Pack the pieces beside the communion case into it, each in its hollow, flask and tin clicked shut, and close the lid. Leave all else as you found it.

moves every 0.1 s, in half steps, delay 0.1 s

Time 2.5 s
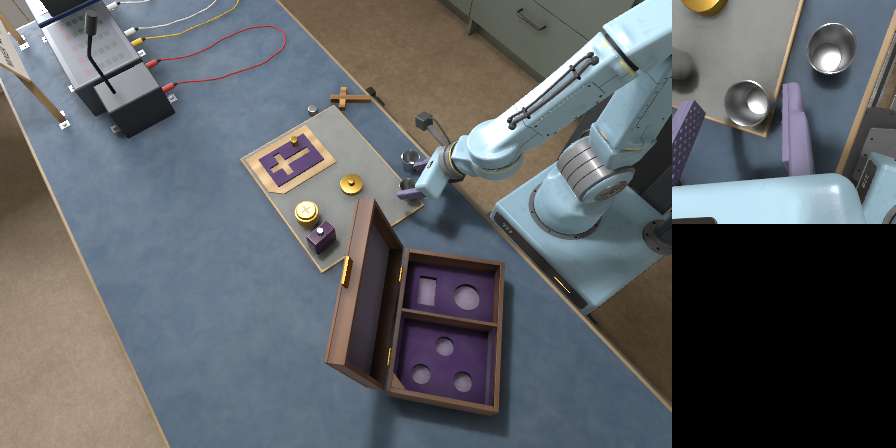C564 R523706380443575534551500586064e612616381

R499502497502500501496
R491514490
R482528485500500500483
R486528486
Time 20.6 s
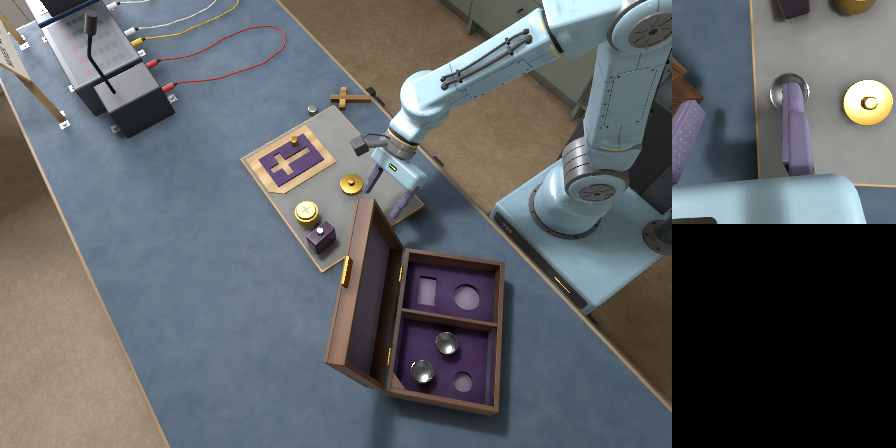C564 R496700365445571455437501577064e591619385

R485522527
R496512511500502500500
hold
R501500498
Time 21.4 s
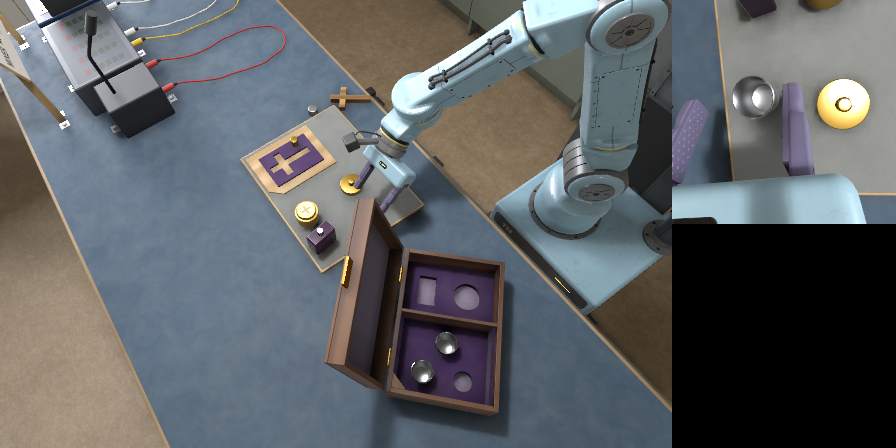C564 R494705367444571457439499579056e587620386

R498530484
R501526492
R501520496
R501512498
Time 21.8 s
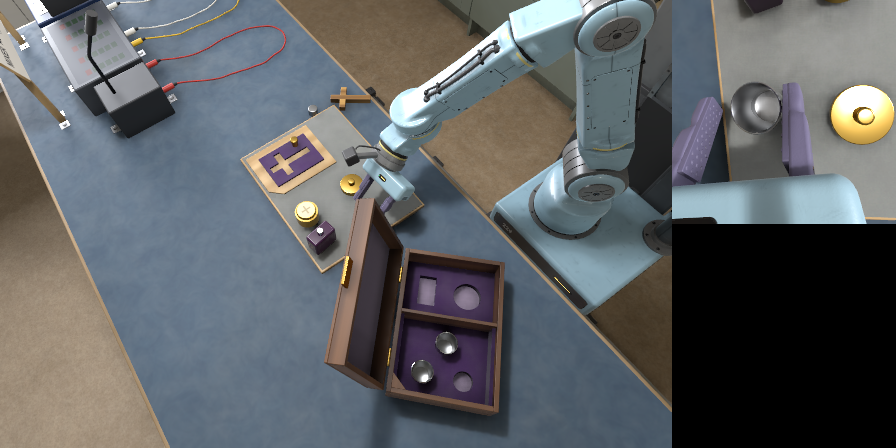C564 R493711365444571457439500579049e584622387

hold
hold
R500500500500500500481
hold
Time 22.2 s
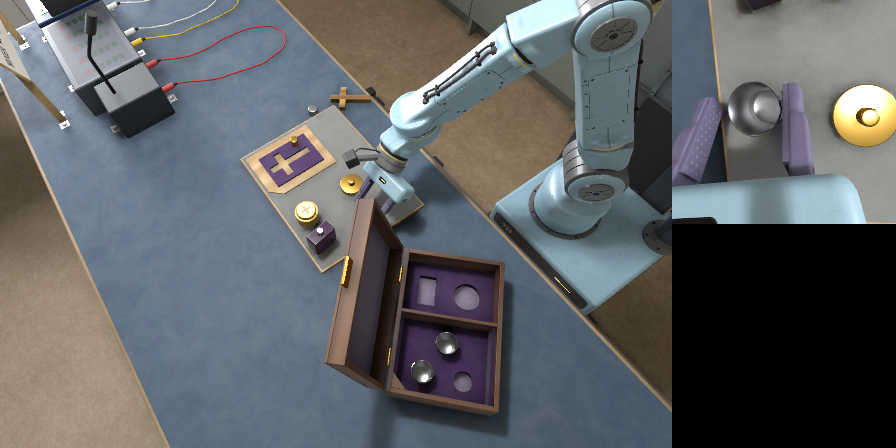C564 R493711365444571457439500579048e583622387

hold
hold
hold
hold
R502476501500498500492
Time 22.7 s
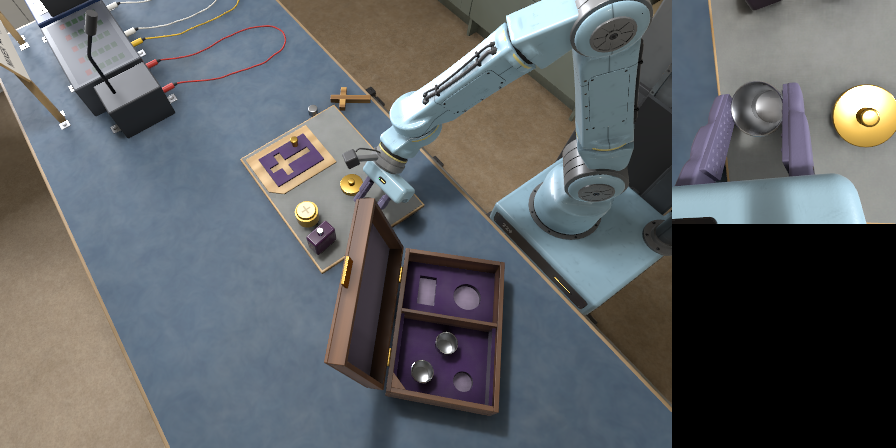C564 R493712365444571457439500579037e583622387

R505450498500496500500
R520430488500492500500
R536426473500488500500
R562446456500486500500
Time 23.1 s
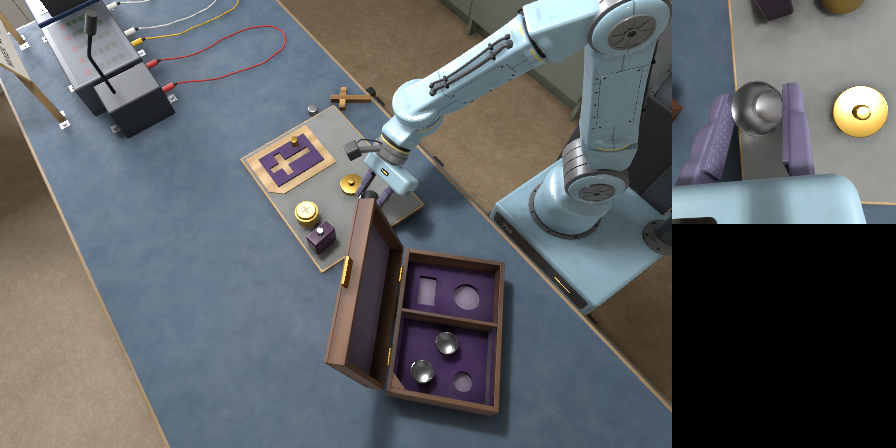C564 R496700363446571454435500576036e594618384

R578476438501484498500
R577494423501482498500
R568500413498482499500
R557500404498480499500
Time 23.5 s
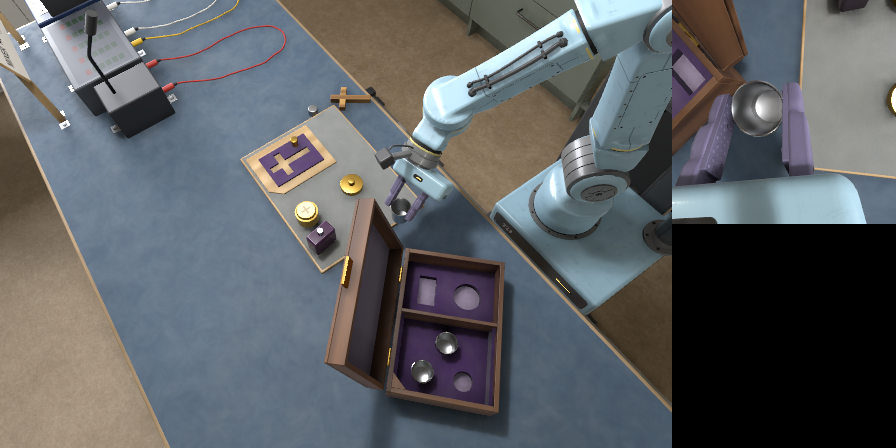C564 R512695348452571448426500568036e607616381

R550500399500480500500
R547500396500480500500
R547500396500480500500
R542500396501480498500
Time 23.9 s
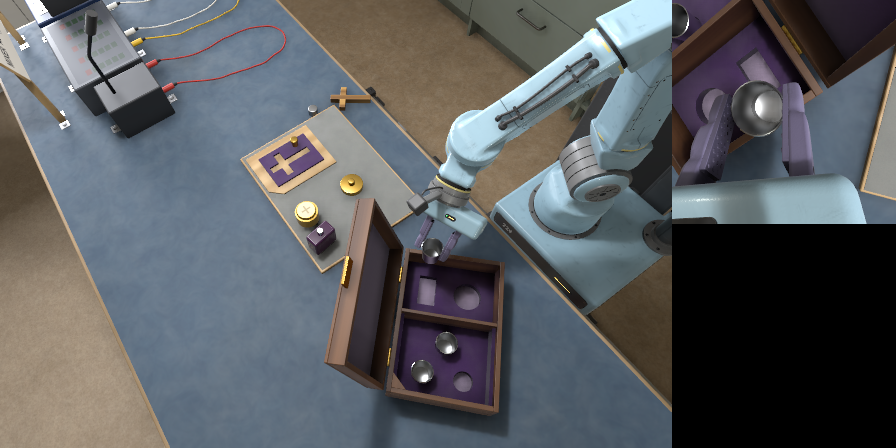C564 R523695326461571441417500556036e609616379

R540500397498482499500
R535500393498482499500
R525500392500480500500
R510500392500482500500
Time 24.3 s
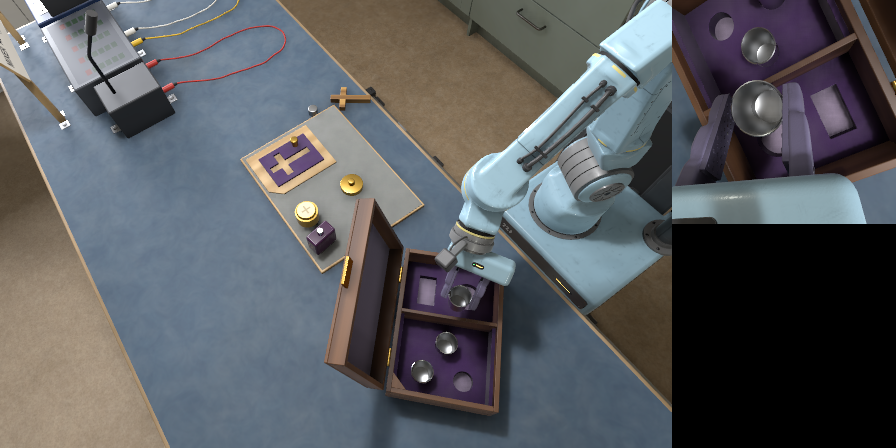C564 R531695302470571436410501544036e602617375

R501502393498484499500e430516471
R493516407498486499500
R490530427500488500500
R493538457500492500500
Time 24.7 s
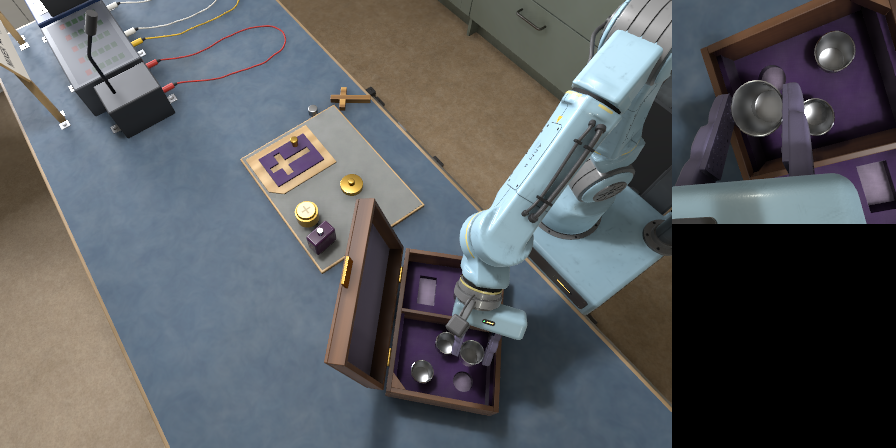C564 R531697280478571433406501533036e587621367

R495536485498496499500
R498524499
hold
hold
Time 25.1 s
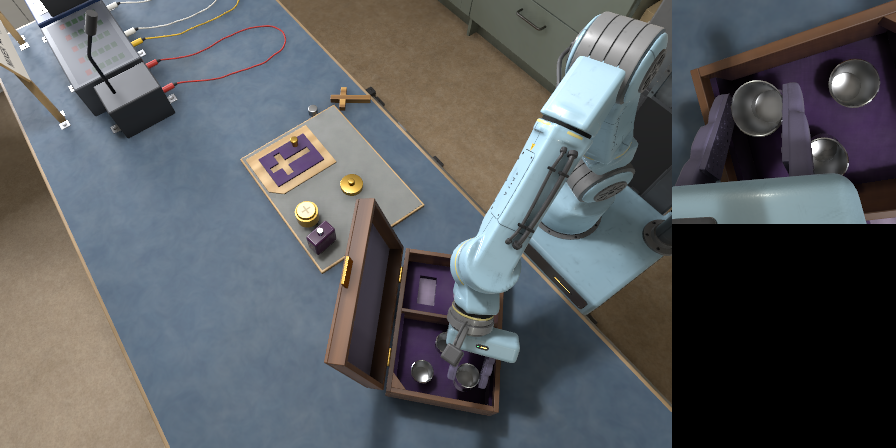C564 R530704277480571432405502530036e582624366

hold
R500512500
R498524499
R498528499
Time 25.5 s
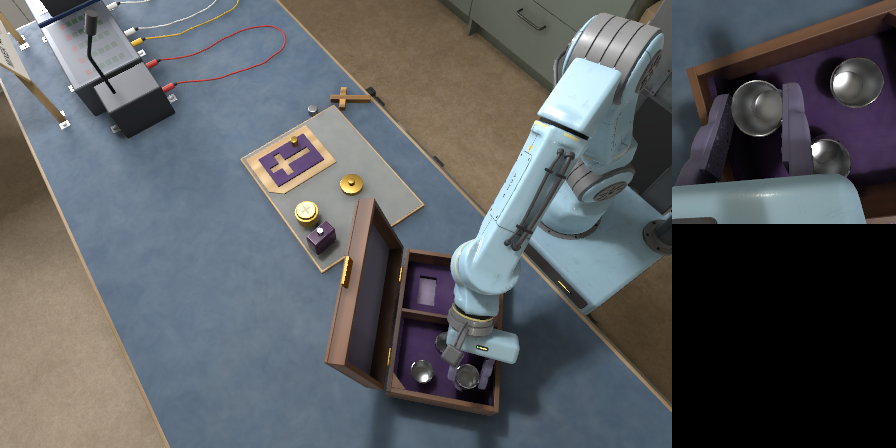C564 R530706276480571432405501530036e580624366

R500526500
R500522500
R499518502
R497516501
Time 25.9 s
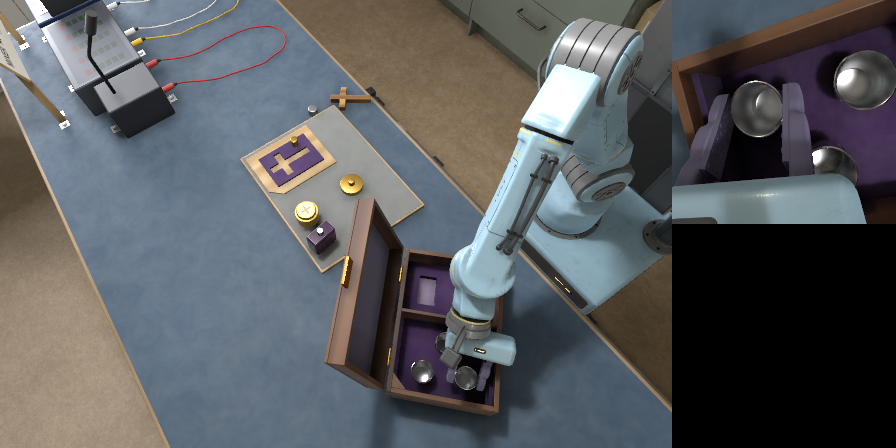C564 R531710277481571432404502529037e575626367

hold
R496508499
hold
R496504499
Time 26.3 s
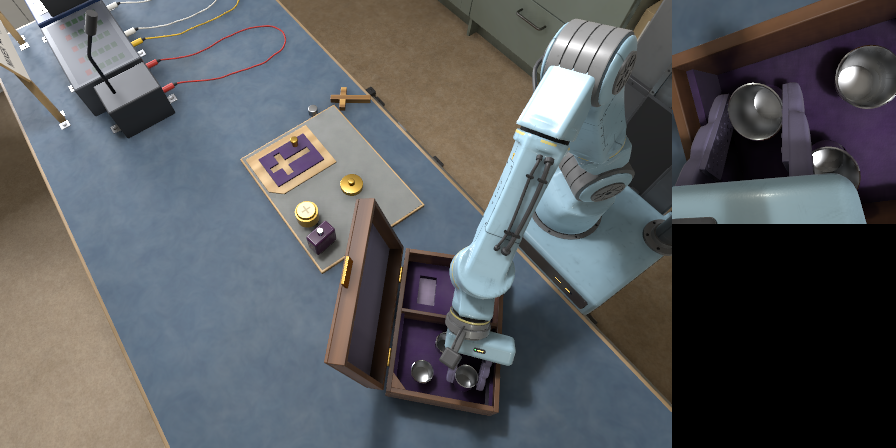C564 R531711277481571432404502529036e574626367

R494492498
R494478498
R498470499
R500472500
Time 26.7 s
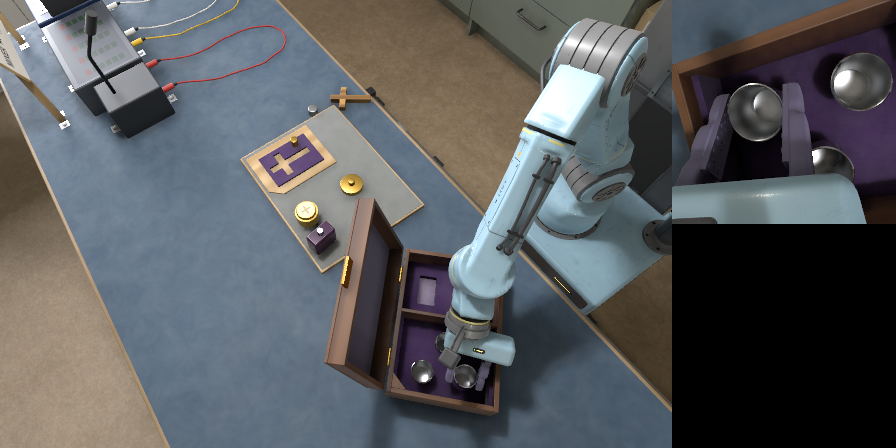C564 R530707276480571432405501530036e579625366

R500484500
hold
hold
hold
R500504500503498499500
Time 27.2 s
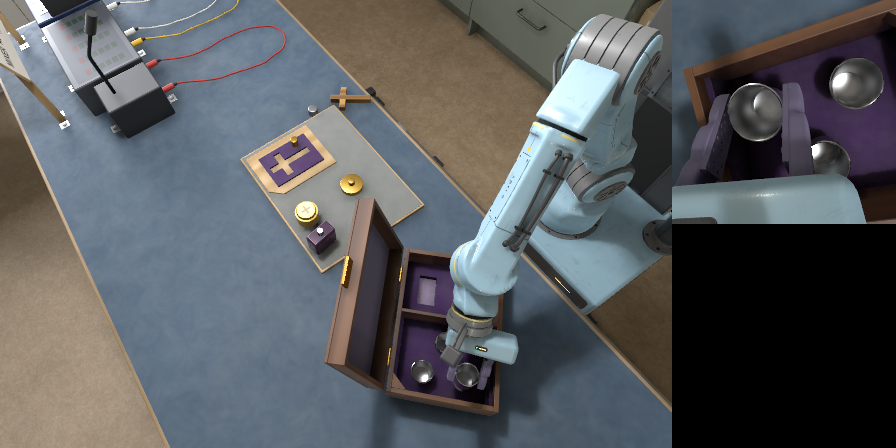C564 R530705276480571432405501530036e581624366

R498510499505498498500
R499512497505498498500
R499510497505500498500
R500510500506500496500
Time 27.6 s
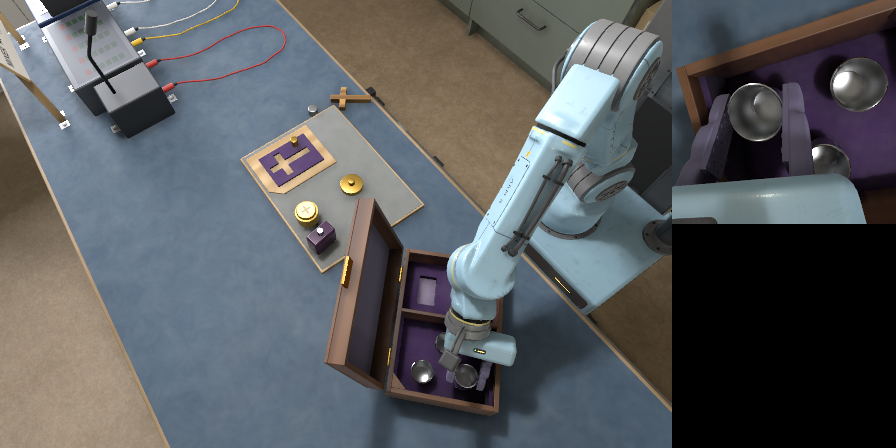C564 R530707276482574435404502529036e580625363

R501510498506498496500
R500512500505498498500
R502512501503498497500
R502510501
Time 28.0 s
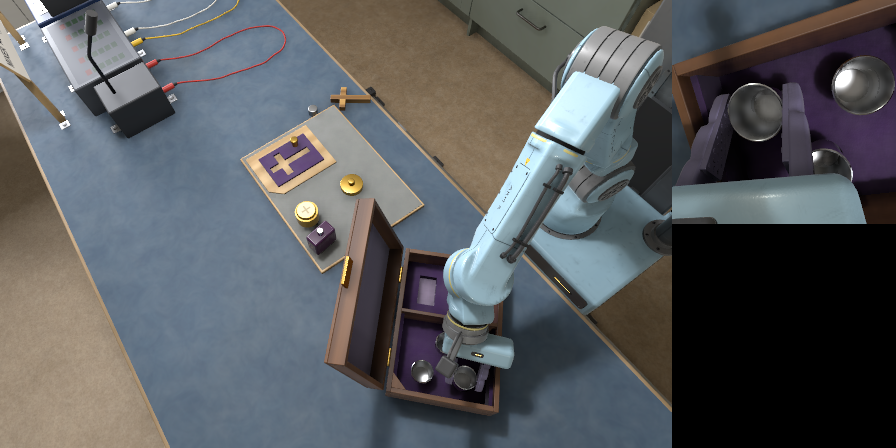C564 R530710276485576437404503528036e580625361

R500508500
R500508500
R497510501
R497512501
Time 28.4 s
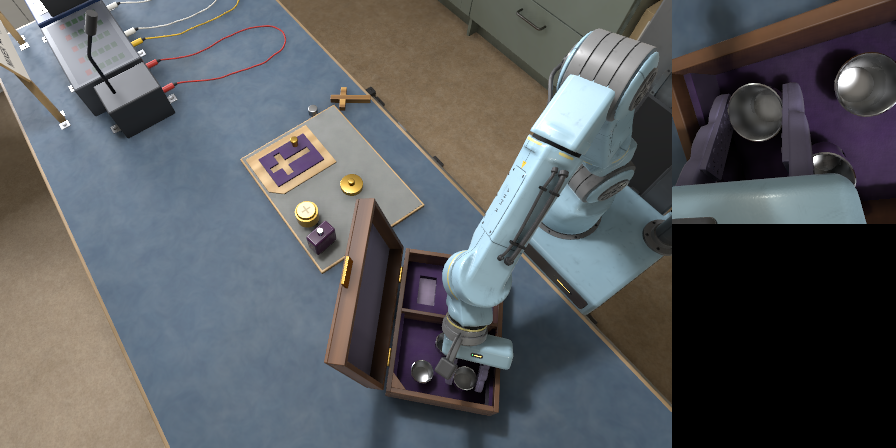C564 R530712276485576437404504527036e578626361

R497510501
R497496501
hold
hold
